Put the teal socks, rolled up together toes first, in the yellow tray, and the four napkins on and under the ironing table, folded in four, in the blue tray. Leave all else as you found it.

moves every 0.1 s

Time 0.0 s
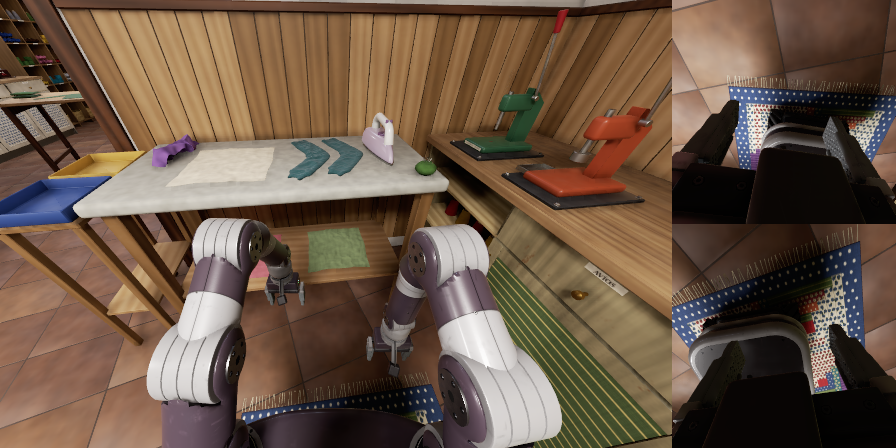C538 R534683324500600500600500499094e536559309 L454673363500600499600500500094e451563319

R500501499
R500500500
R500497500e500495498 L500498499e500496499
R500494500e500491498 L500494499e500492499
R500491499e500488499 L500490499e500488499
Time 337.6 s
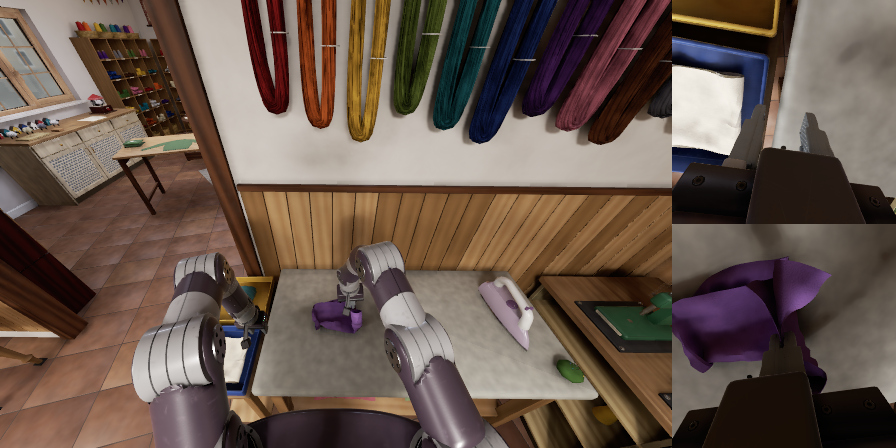C538 R512703378510599512599490500003e522589329 L423713354504599513600496499040e432589321

R478504498501500497500 L481503485501500502503
R479507498501500497500 L483504485501500502500
R479507498501500497500 L483504486
R479508497501500497500 L482504485501500502500
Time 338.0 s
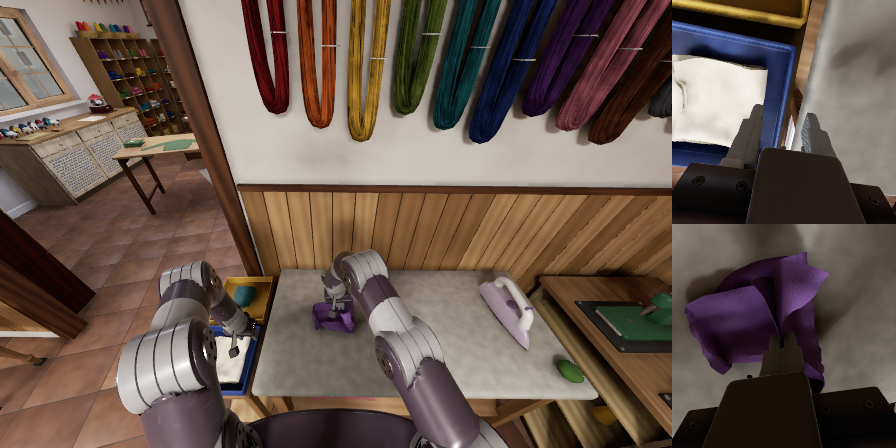C538 R502705378515598513599485500003e514594328 L415714349502599515600498499043e427591316

R479508498501500497500 L483504485
R479513498 L485506486501499502500
R479519497502500499500 L487509485501499503500
R479521497 L487510485501500503500
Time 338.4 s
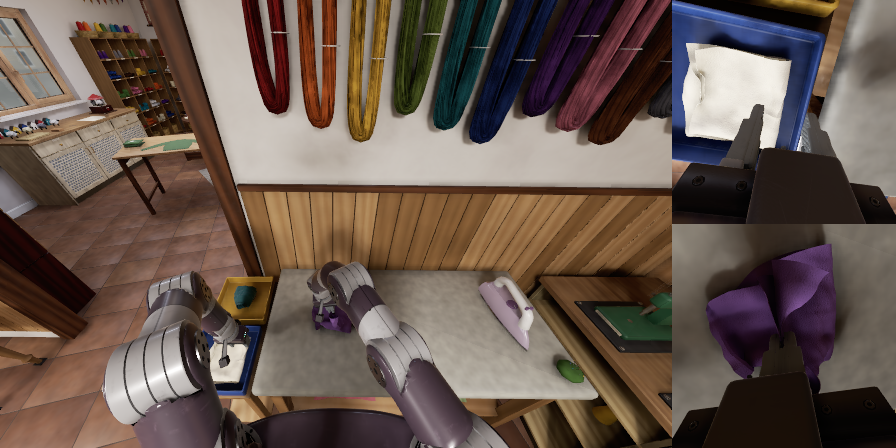C538 R492712378518597514598481500003e507603326 L408718344499599516600501500043e423594312

R480521497502499499500 L488509486501500503500
R485518497501499500500 L493509489501500502500
R490516497 L497509492
R491514497501500502500 L499508494500500502500
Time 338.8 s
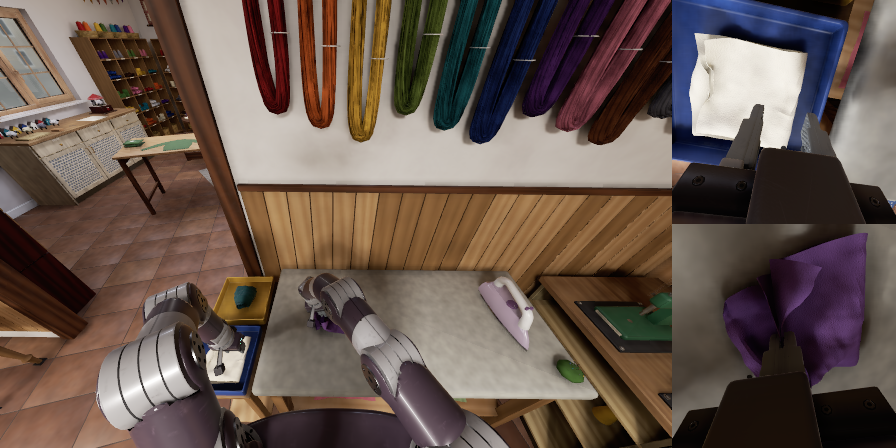C538 R485720378519597515598481500003e503614324 L404722341497599517600504500043e422598308

R493513496 L499508495
R497508497500500501500
hold
hold
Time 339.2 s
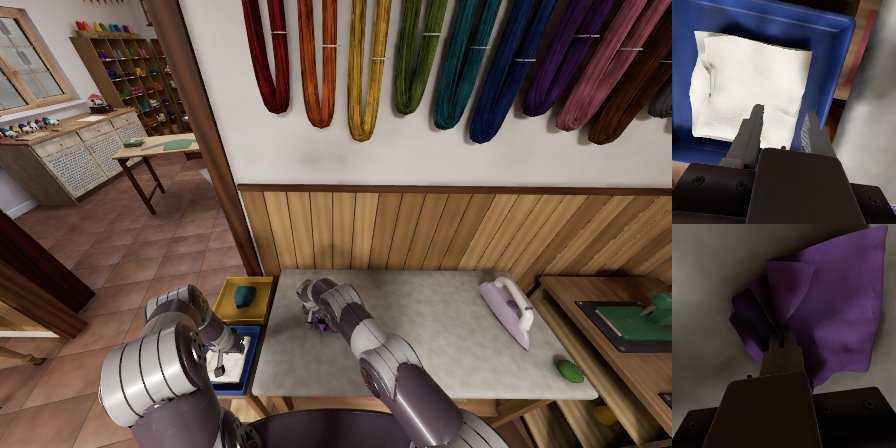C538 R483723378517597515598482500003e502620323 L404723341495599517600505500043e421600308

hold
R498499497501500504519
R492500497501500507540 L502500497
R489500497501501507533
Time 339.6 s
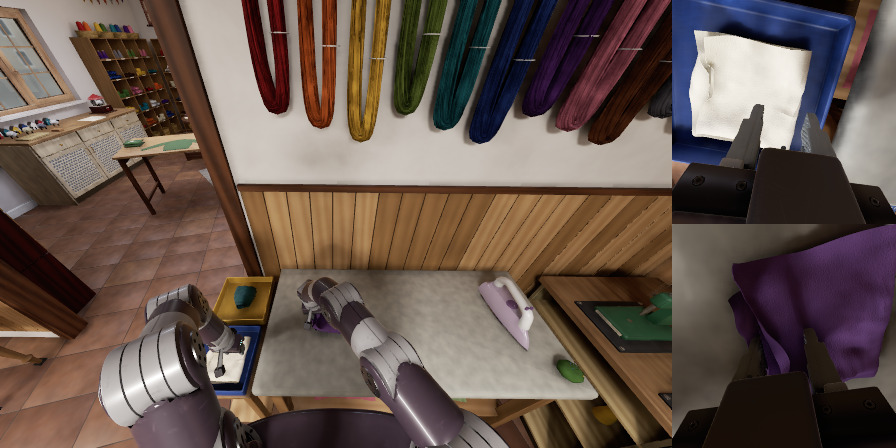C538 R480723378511598515599489500050e503618324 L404723341495599516600505500043e421600308

R490501497501501506500
R494500497501500504500
R499500496
hold
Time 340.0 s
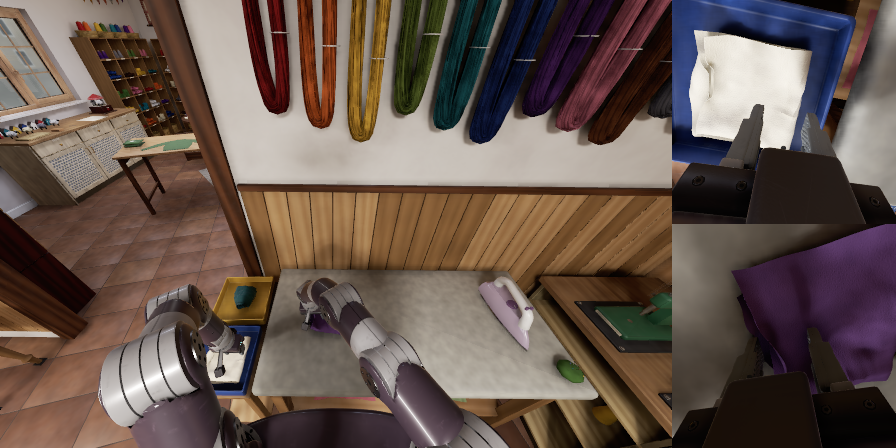C538 R477723378507598516600493499050e502619323 L404723341495599517600505500043e421600308

hold
hold
R497500497500500502500
R492500497499500504500
R491500497499500505500
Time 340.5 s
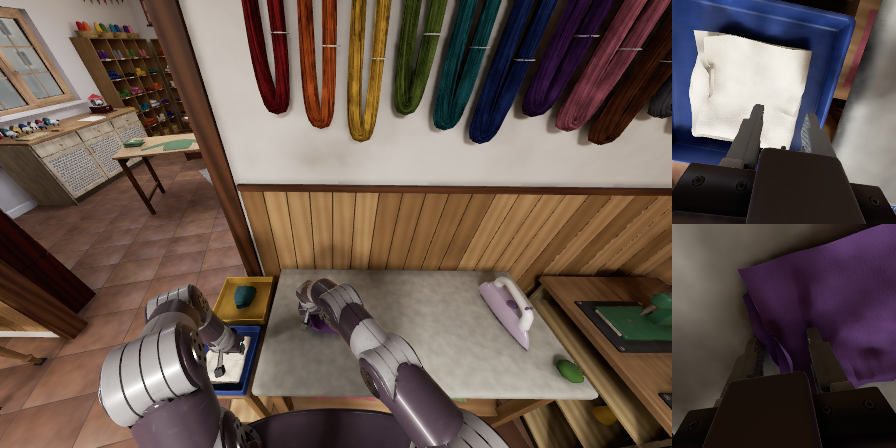C538 R475724378504599515600496499050e502620323 L404723341495599517600505500043e421600308

R491500497500500505500
R490500497500500505500
R489500496500500504500
R490499496500499503500
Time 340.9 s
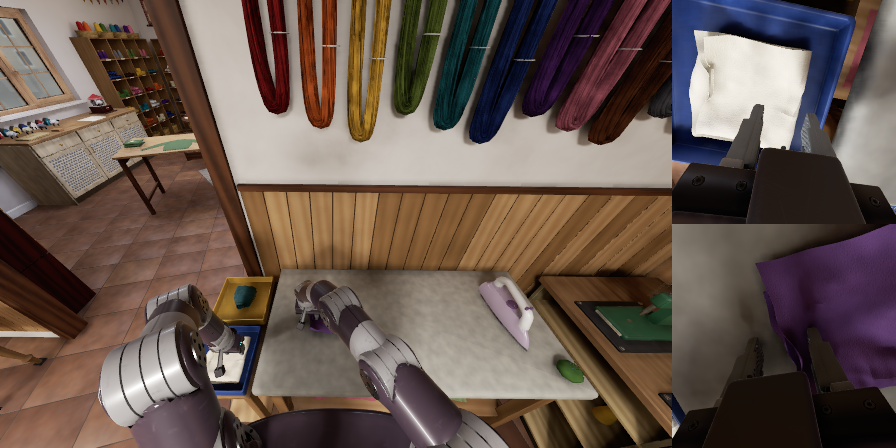C538 R469724378498599515600502499050e502622323 L404723341495599517600505500043e421600308

R490498496500500503500
R490499496500500504500
R491497496501500504500
R495491494501500503500
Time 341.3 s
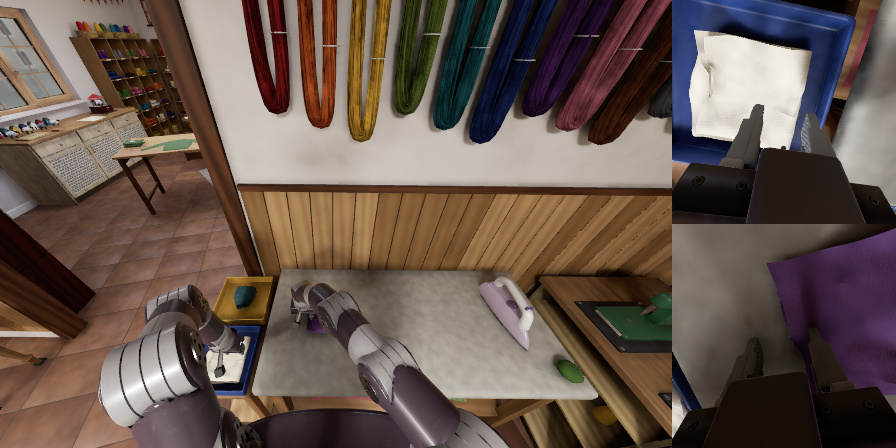C538 R464724378493599515600507500050e501625322 L404723341495599517600505500043e421600308

R499484492500500503500
R501480491500500503500
R504480490500500502500
R516482487
